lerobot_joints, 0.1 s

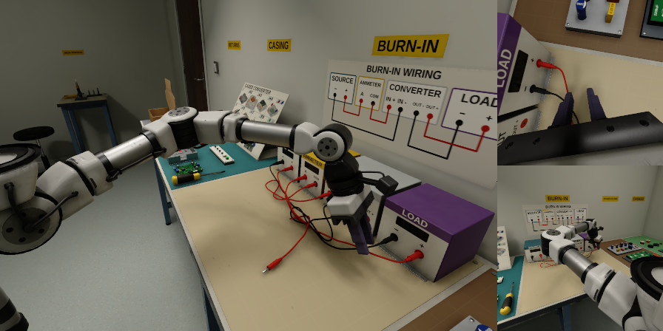R joints -13 100 90 85 76 66 9, 755 -378 82, 8 -42 -90, -99 -17 0, 26. Torso joints 578. Base. Camera 307 -539 466, 58 69 -43, 76 -65 -2
{"j1.pos": -13.2, "j2.pos": 100.5, "j3.pos": 90.0, "j4.pos": 85.0, "j5.pos": 76.0, "j6.pos": 65.9, "j7.pos": 9.1, "grip.pos": 24, "t1.pos": 578.1, "forward.pos": 0.0, "left.pos": 0.0, "turn_left.pos": 0.0}

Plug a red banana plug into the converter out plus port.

{"j1.pos": -15.7, "j2.pos": 97.6, "j3.pos": 86.9, "j4.pos": 85.3, "j5.pos": 71.1, "j6.pos": 72.4, "j7.pos": 30.1, "grip.pos": 24, "t1.pos": 578.1, "forward.pos": 0.0, "left.pos": 0.0, "turn_left.pos": 0.0}
